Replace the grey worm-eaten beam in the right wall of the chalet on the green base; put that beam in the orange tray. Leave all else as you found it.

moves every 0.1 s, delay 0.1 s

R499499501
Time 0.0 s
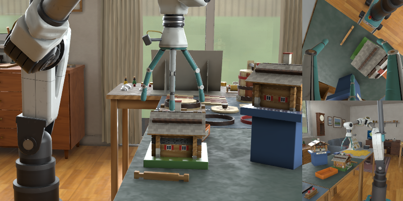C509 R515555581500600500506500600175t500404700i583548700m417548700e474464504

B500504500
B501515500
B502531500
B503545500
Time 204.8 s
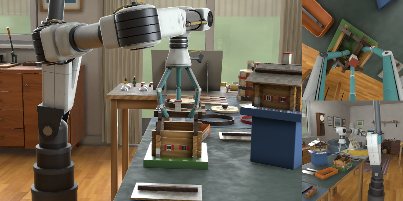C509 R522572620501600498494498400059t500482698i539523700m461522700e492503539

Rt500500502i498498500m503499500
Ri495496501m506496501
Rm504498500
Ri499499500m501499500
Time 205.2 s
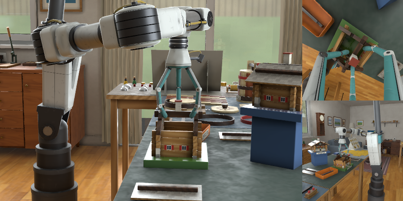C509 R522572620501600498494498400058t500480700i538522700m462522700e492503539

Ri501501500m499501500
hold
Ri501501500m499501500
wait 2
R499491502
R499482502e497491499
R499472502e497486501
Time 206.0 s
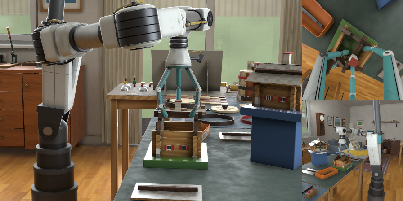C509 R522571620501600498494498400059t500480700i538522700m462522700e492503539

R499466501
R499462499
R498462495
R497469485
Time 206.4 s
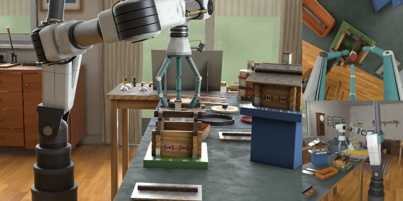C509 R522560620501600498494498400059t500480700i538522700m462522700e491497539

R495479473500501500500
R493494459
R491507448
R490519441500501501500e449522462
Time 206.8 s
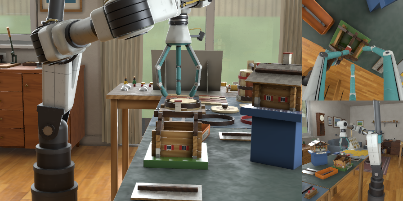C509 R521554611501600498493498400059t500480700i538522700m462522700e482499531

R490527439e444523463
R490532439
R490534440
R490535440500501500500
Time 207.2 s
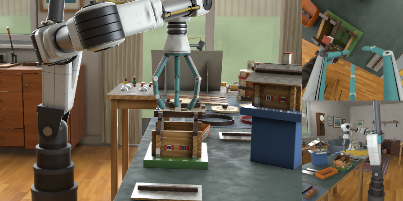C509 R519562593501600499493499400059t500480700i538522700m462522700e469504523

R490535441
R490535440500501500500
R490535440500501500500
R490535440
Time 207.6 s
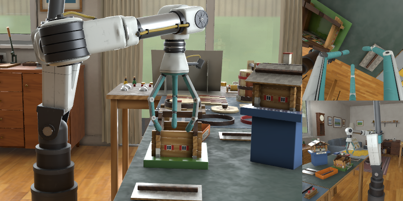C509 R516574574500600499492499400059t500480700i538522700m462522700e451512515

R490535440
R490534442500501500500
R491533444
R492530451
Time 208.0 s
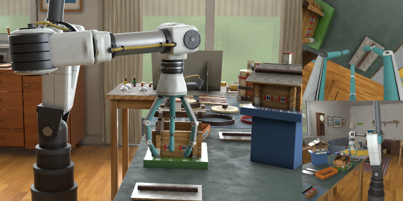C509 R514585554500600500491500400059t500480700i538523700m462522700e435517512

R493526460
R495521474
R497516485
R498509493
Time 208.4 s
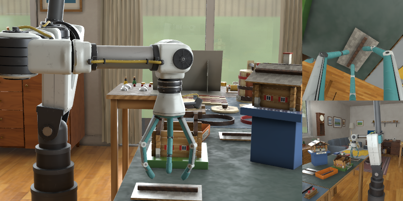C509 R512595540500600500490500400059t500480700i538523700m462522700e427518512

R499504498
hold
hold
hold
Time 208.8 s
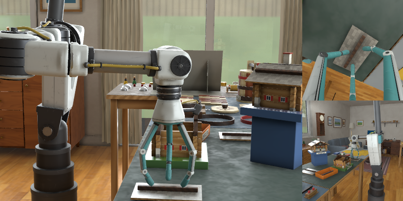C509 R511598538500600500490500400059t500480700i538523700m462522700e426518512

R500504501
R500509500
R499511500
R499509501
R499505501
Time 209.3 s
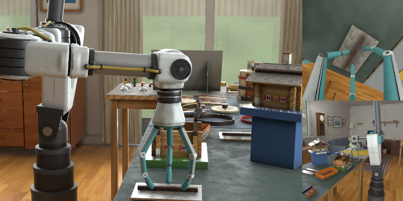C509 R512600538500600500490500400059t500480700i538523700m462522700e426519512

hold
hold
hold
hold
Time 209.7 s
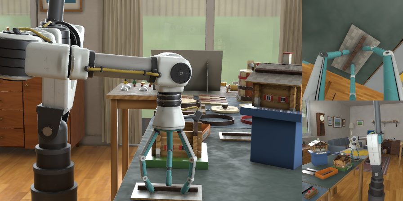C509 R512602538500600500490500400059t500480700i538523700m462522700e427519512

Rt500513500i485491500m515491500
hold
hold
Rt500503500
Rt500504499i497498499m503497499
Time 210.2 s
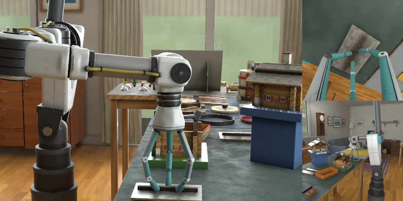C509 R512602538500600500490500400030t500492700i524515700m476515700e427519512

Rt500505499i497497499m504496500
Rt500506498i496495498m505495499
Rt500507498m506495499
Rt500508497i496494498m505495498
Rt500509497i497493499m504494498
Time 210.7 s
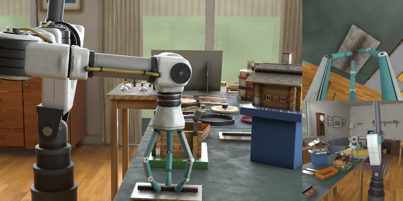C509 R512602537500600500490500400027t500493700i523514699m478514700e427519512

hold
hold
R499493502
R500486506
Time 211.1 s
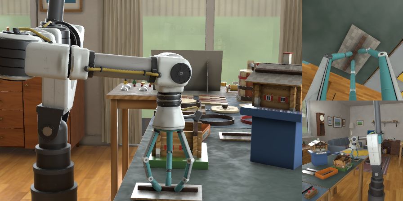C509 R512602537500600500490500400026t500493700i523513699m478514699e426519512

R502478517502500500500
R504472531504500500500
R506469545507500499500
R507469553510499499500
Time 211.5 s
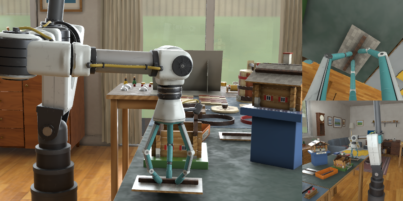C509 R512596542500600502490502400026t500493700i523513699m479514699e428518512

R508469558512499499500
R508469560513499499500
R509469560514499499500
R508470560515499499500e518495501
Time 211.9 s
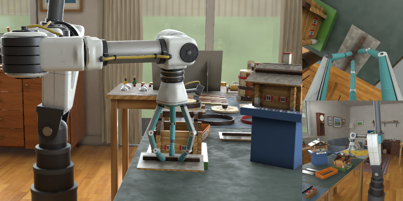C509 R515586562501599515491515402026t500493700i523513699m479514699e435517512

R508470560515499498500e518494501
R508470560515500498500e518493502
R508471559513500499500
R508472556512500499500
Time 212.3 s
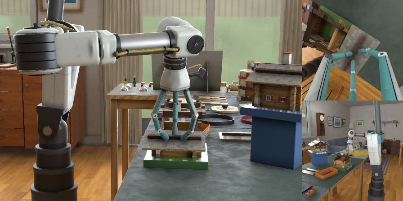C509 R518577580502596529492529405026t500493700i523513699m479514699e441516513

R506477550509499499500
R505482543507499499500
R503491532
R502497522503500500500
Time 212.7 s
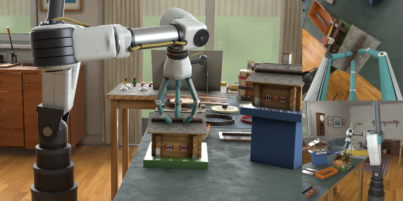C509 R520570597503592539493539408026t500493700i523513699m479514699e449514514

R500500512
hold
hold
hold
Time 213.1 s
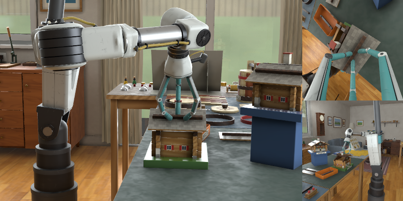C509 R520569603503591541493541409026t500493700i523513699m479514699e452514515

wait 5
R500500502500501500500
R500501503501502500500
R500503504
R499503504501502499500
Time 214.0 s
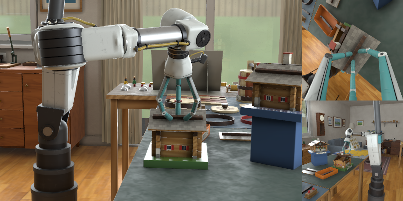C509 R521569603503591542492542410026t500493700i523513699m479514699e452514515

R499504504
R499504504
R499504504500500500500
R499504504
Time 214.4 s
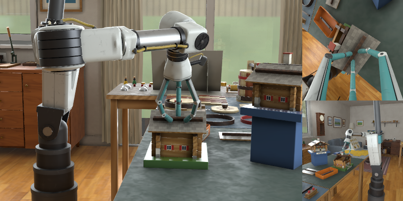C509 R521571604505590543491543410026t500493700i523513699m479514699e451514515

R499503503
hold
hold
hold
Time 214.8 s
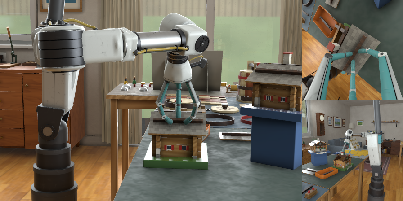C509 R521572605504590543491543410026t500493700i523513699m479514699e452515515

Rt500487500i517510500m483510500
Rt500490498
Rt500491498i517510500m483510500
Rt500497500i505503500m494503500
Rt500500501i498499500m502498500
